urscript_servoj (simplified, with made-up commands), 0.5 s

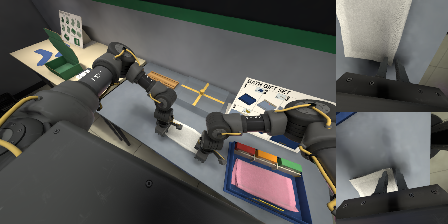R joints 79 3 -116 109 -68 -19 115, 359 -50 22, 0 0 -100, -99 16 0, 22. L joints 84 22 -123 114 -59 -20 79, 397 182 22, 0 1 -100, -99 16 0, 22. Torso joints 798. Base. Head 25 54. Camera 116 31 684, 53 25 -81, 42 -91 0
right: servoj([1.3743, 0.0499, -2.0260, 1.9076, -1.1906, -0.3355, 1.9990])
right: rq_move(203)
left: servoj([1.4602, 0.3921, -2.1482, 1.9945, -1.0374, -0.3406, 1.3794])
left: rq_move(205)
set_torso([0.798])
set_base([0.000, 0.000, 0.0000])
set_head([0.4356, 0.9461])

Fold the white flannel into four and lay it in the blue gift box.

right: servoj([1.4383, 0.0384, -2.0106, 1.9563, -1.2031, -0.2863, 2.0202])
right: rq_move(143)
left: servoj([1.5524, 0.3971, -2.1411, 2.0833, -1.0677, -0.2899, 1.4562])
set_base([0.000, 0.000, 0.0004])
